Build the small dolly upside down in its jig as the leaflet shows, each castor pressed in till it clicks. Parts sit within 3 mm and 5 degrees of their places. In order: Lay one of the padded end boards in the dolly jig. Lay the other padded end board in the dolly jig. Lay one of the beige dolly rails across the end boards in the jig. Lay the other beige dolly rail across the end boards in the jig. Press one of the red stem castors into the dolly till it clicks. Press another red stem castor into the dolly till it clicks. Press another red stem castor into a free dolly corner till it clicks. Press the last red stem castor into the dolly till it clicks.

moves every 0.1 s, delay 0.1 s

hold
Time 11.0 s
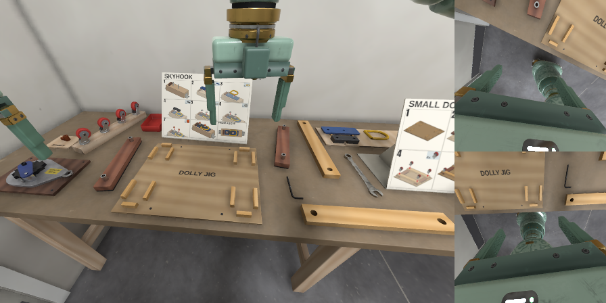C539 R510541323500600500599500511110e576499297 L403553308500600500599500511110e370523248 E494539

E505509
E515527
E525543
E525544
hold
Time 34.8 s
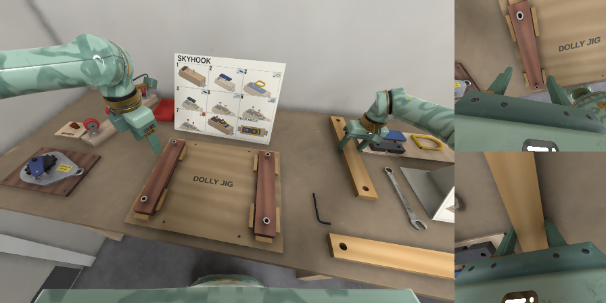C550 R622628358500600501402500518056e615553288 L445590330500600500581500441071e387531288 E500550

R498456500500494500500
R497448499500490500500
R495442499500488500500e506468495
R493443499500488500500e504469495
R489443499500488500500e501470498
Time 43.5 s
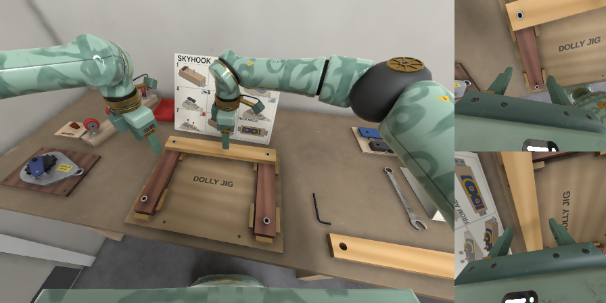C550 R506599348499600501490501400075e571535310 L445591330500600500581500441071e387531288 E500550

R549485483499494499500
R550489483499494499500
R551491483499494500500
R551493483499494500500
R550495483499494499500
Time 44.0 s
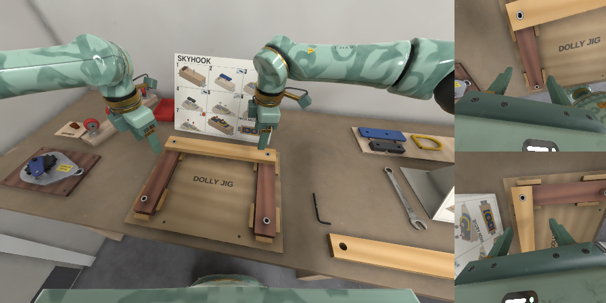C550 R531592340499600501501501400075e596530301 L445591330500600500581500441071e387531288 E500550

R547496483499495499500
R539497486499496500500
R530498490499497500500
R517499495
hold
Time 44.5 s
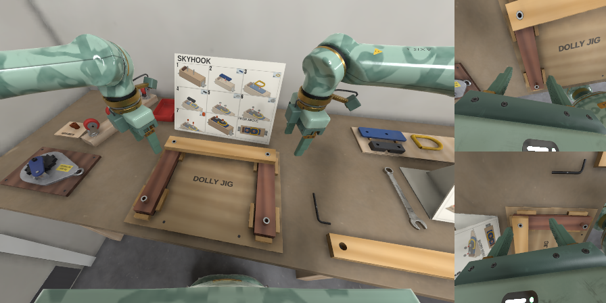C550 R551590333499600501508501400075e611529292 L445590330500600500581500441071e387531288 E500550

hold
hold
R500499499 B500500499
B500504492
B498510479
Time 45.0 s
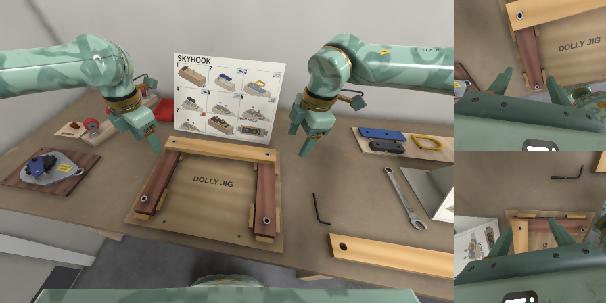C550 R552590333500600500508500400075e611528291 L445590330500600500581500441071e387530289 E500550

B497518464
B496524450
B496530438
B495534430
B495537426
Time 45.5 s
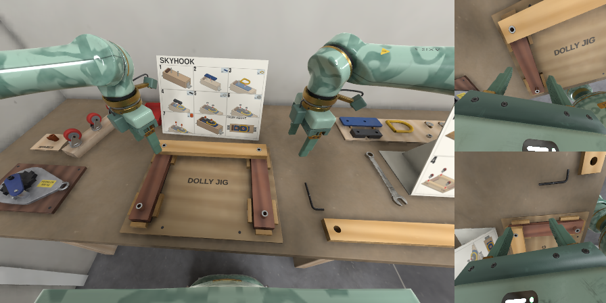C550 R552590333500600500508500400075e611528288 L445590330500600500581500441071e387530291 E500550

B495537424
B495536426
B495533432
B496529440
B496523452
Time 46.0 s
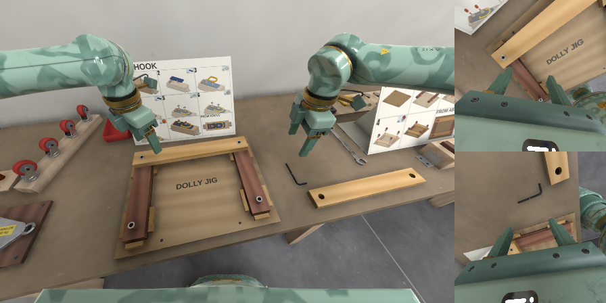C550 R552590333500600500508500400075e611528289 L445590330500600500581500441071e387530290 E500550

B497517466
B498509481
hold
R501500500500499500500
hold
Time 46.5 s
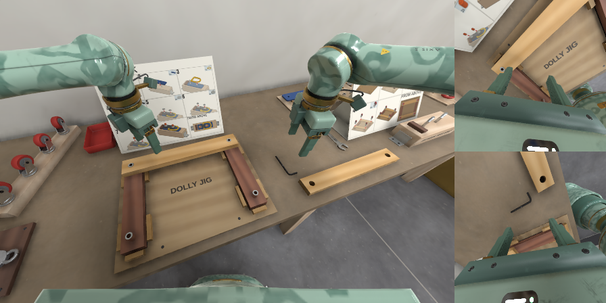C550 R552590333500600500509500400075e611528292 L445590330500600500581500441071e387530288 E500550

hold
hold
R508500500500499500500 L485500499500498500493
R518501500500498500500 L469500499500496500500
R526501500500497500500 L455501498500494500500
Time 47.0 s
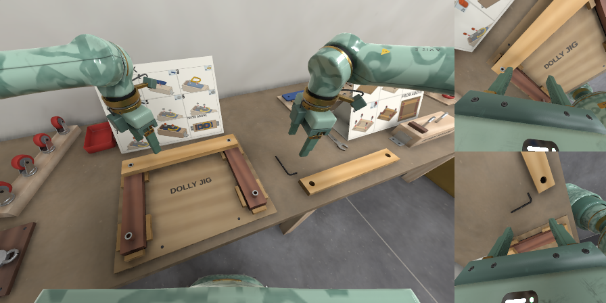C550 R554590333500600500510500401075e613529290 L441591330500600500582500443064e383531285 E500550

R530501500500497500500 L448501498500492500500
R533502501500496500500 L445501498500492500500
R535503501500496500500 L444501499500492501500
R536504501500496500500 L444501499500492501500
R536504501501496499500 L445501499500492501500
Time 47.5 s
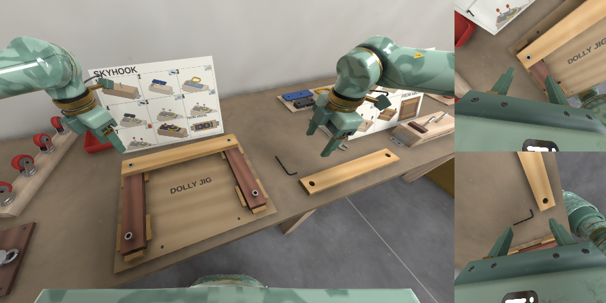C550 R570592333499600500517500401075e622530281 L414591330500600500589500454064e372535269 E500550

R536504501501496499500 L445501498500492500500
R536504501500496500500 L445502498500492500500
R535506501500497500500 L444502498500492501500
R535507501500497499500 L445501499500492501500
R535508501500496499500 L446501499500492501500
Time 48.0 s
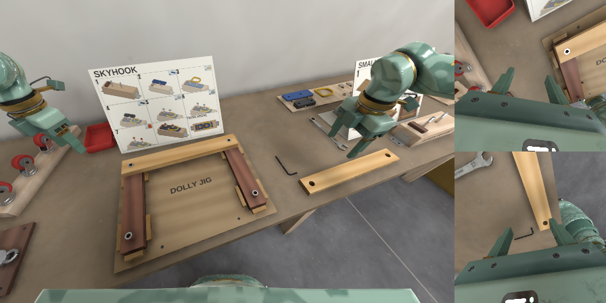C550 R589595334500600501523501403075e628532272 L385592329500600500594500467064e367538259 E500550

R534509501500496500500 L445502499500492501500
R533513501500496500500 L445503499500492501500
R532515501500496500500 L445503499501492501500
R530518502500496499500 L446504499501492501500
R527522501500497499500 L445505499500492501500e503498511
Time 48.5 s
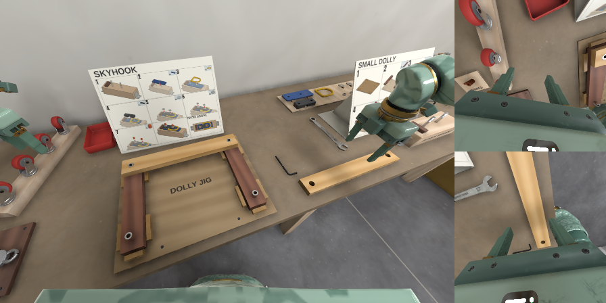C550 R606601335500600500531500405075e631536267 L357594328500600500598500481064e366540257 E500550

R518525500501497500500 L446508500500493501500
R510526500501497500500 L450510501501493501500
R504521500 L467517500501495501500
R501516500 L484520501500497501500
R500508499 L495514501
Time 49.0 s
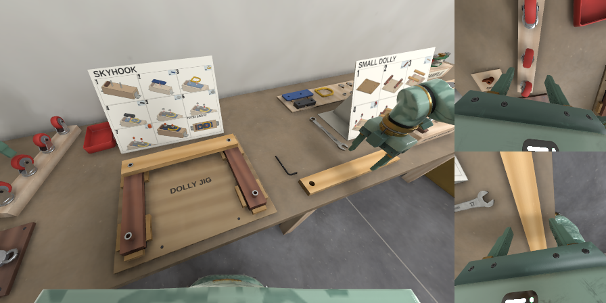C550 R613613335500600501535501406075e632540267 L334600327500600500600500492064e369541265 E500550

L499505501
hold
hold
R500500500
hold
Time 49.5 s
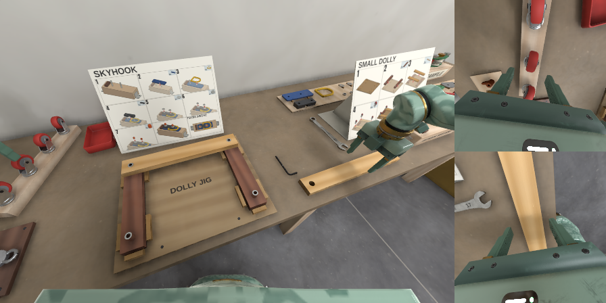C550 R613614335500600501535501406075e632540267 L333602328499600499600501493064e370542266 E500550

L501500500
R501500500 L501500500
hold
R500500500
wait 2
R500511499 L499512502500501500500
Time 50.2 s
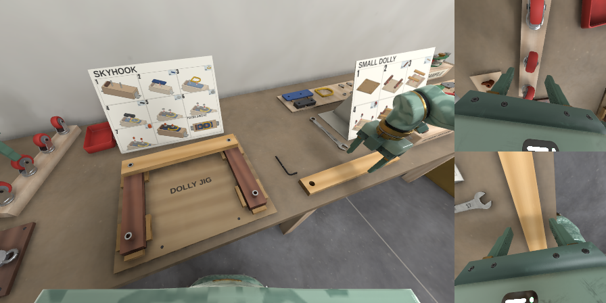C550 R613615335500600501535501406075e631540267 L333603328499600500600501493064e370542266 E500550

R499521499 L499524504
R499526499 L499530503500501500500
R499523500e496506508 L500528501
R500519499 L500523499
R500515499 L500518499
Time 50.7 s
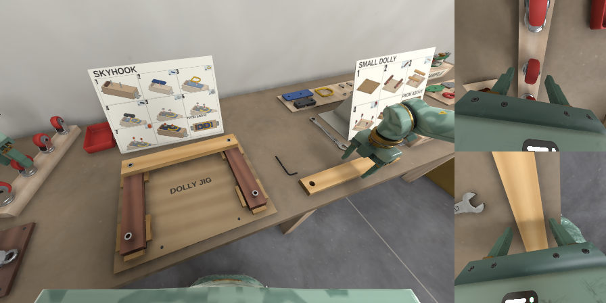C550 R613625335500600501535500406075e630543270 L333615329499600499600501492064e372547270 E500550

R501509499 L500510500
L500504500
hold
L500499499
hold
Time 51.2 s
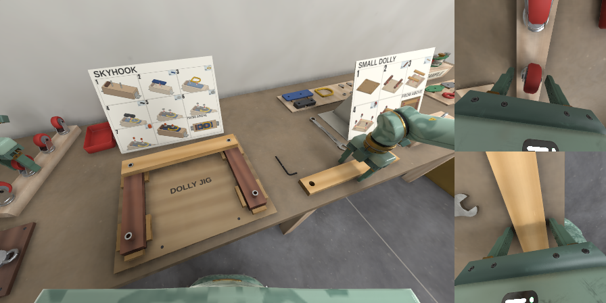C550 R613628335500600501535501406075e630544270 L333619329499600500600501492064e372548270 E500550

R500500500
hold
R500500499500500500460 L500499499500500500460
R500499499500500500460 L500499499500500500460
R500499500500500500460 L500500500500500500460
R500499500500500500490 L500500500500500500472
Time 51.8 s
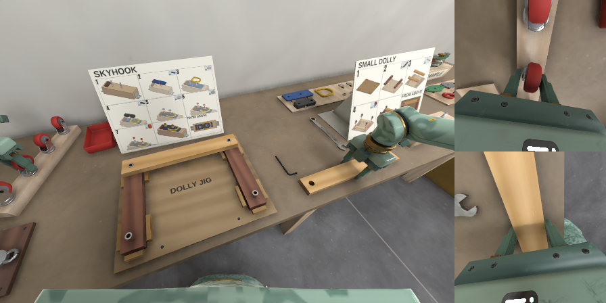C550 R613629335500600501535501406056e630544270 L333619329499600500600501492028e372548270 E500550

R500499500500500500490
R500499500500500500490
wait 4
R500498499
hold
hold
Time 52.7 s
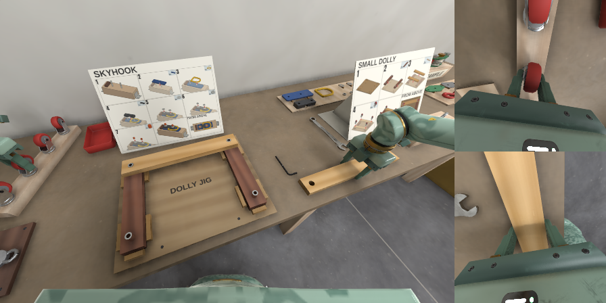C550 R613628335500600501535501406056e630544270 L333619329499600499600501492028e372548270 E500550

hold
R499484500 L500492499
R499469500 L499483499
R496454498 L499474499501502500500
R490447496 L501470499501504500500
R480446494 L505466498500509500500
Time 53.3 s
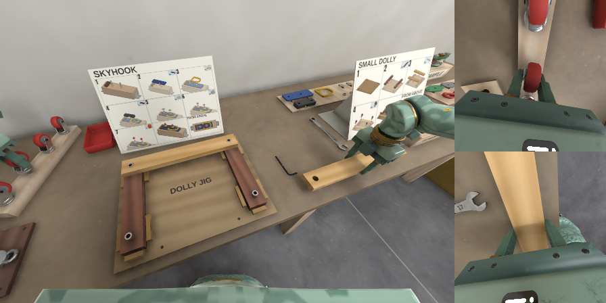C550 R612615334500600501535501406056e632539266 L333611329499600500599501490028e370545267 E500550

R470451491 L511463497500514500500
R460462487 L518464496500517500500
R453471483 L526467495500517500500
R447482482e494490511 L532473494499517500500
R444491482499500501500e491491516 L535478494499518499500
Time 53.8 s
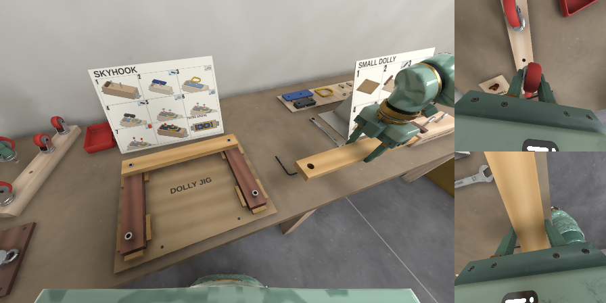C550 R594595328501600501534501406056e631533267 L342594327498600501594502465028e367540258 E500550

R443496481e488493521 L537482494500518499500
R444499481 L539486493500518499500
R444499481 L541488493499517499500
R443499481 L541490493499517499500
R443499480500500500500 L542492493500518499500
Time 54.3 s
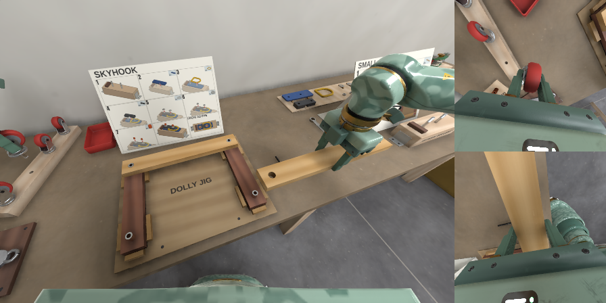C550 R565594320500600501534501406056e622531280 L361586325499600500578501438028e365539252 E500550

R443499480 L542494493500518499500
R443499480 L542495493499517499500
R443499481 L542496493499517499500
R443499481 L543497493500518499500
R443499481 L543498493500518499500
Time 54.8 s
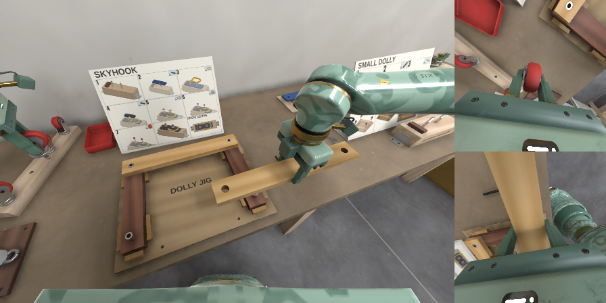C550 R536594310501600501533501406056e603530297 L382584321499600501555501417028e365539252 E500550

R443499481 L543498493499517500500
R443499481 L542498493499517500500
R443500481500500501500 L542498493500518499500
R443501481 L542498492500518499500e504491514
R443504481 L543498492499517499500e505489517
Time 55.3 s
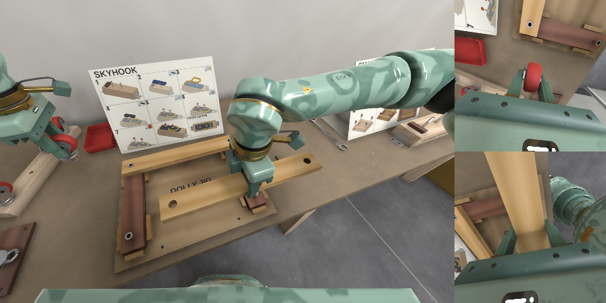C550 R507594301501600501533500406056e575532309 L404583318499600501526501404028e367537258 E500550

R445509481 L542497493500517500500
R450519483 L539498493500516500500
R457527485 L537497494500515499500
R473532490 L530498494499512499500
R488529495 L522498496500509499500
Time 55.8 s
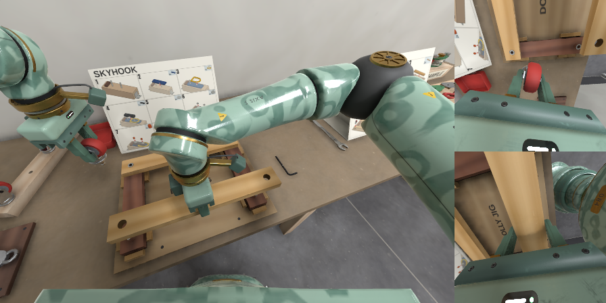C550 R482603293501600501533500406056e550539310 L424582315500600500498500400028e371533267 E500550

R497518498 L512499498500505500500
hold
hold
hold
hold
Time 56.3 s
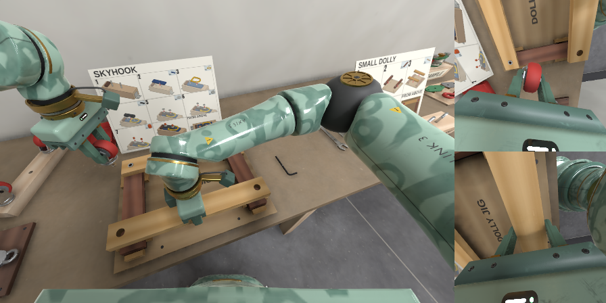C550 R480610292500600501533501406056e549542310 L428582314500600500492500400028e372533269 E500550

hold
R500504501
R500509502
R500511501
R500508500
R500505498
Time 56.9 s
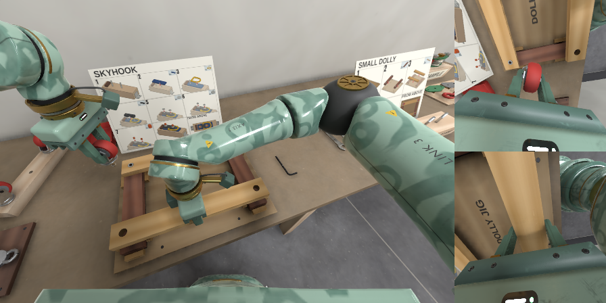C550 R480614293500600500533500406056e549545309 L428582314500600500492500400028e372533269 E500550

R501502497
R502501499
R502500501
R501500502 L501499499
R499499502
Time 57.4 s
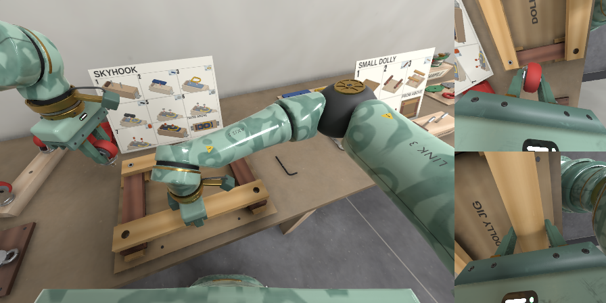C550 R481615293500600500533500406056e549546309 L428582314500600500492500400028e372533269 E500550

R498499500
R497499499
R499500499
R501501499
hold
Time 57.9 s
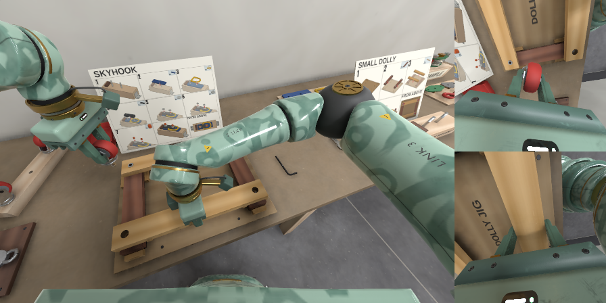C550 R480616293500600500533500406056e549546309 L428582314500600500492500400028e372533269 E500550

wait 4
R501499499
hold
hold
hold
R500504500
R500508499
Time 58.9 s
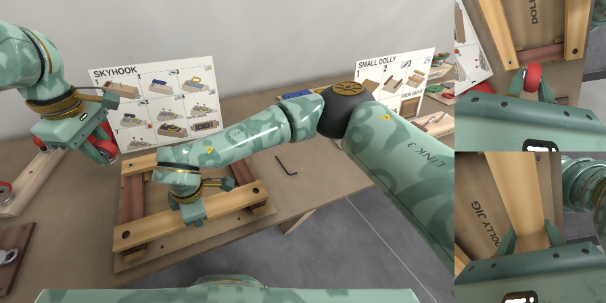C550 R480617293500600501533501406056e549547309 L428582314500600500492500400028e372533269 E500550

R500509499
R500506499
R500503500
R501501500
hold
hold
